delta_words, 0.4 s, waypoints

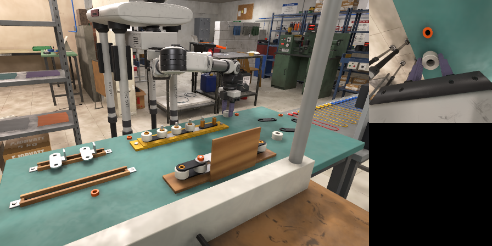R 220 377 1058, 0 100 0, 51 0 -86, 38. Base. Camera 399, 1 38 92, 100 -2 0

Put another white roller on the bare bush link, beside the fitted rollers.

R left 9 up 61 near 12 tipaway 0 close 38 B500500500
